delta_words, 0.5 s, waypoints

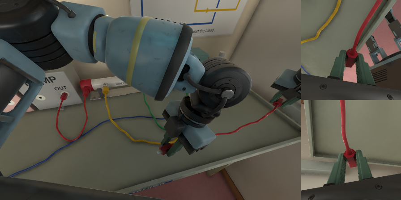R 476 300 288, 26 94 22, -66 0 75, 21. L 49 310 126, -31 94 -15, 42 -1 -91, 21. Base. Head 6 45. Camera 440, 0 71 70, 100 0 0

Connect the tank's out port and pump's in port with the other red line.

R left 20 up 30 near 7 tipaway 0 close 21 L up 39 tipaway 0 close 21 B500500500 E500500
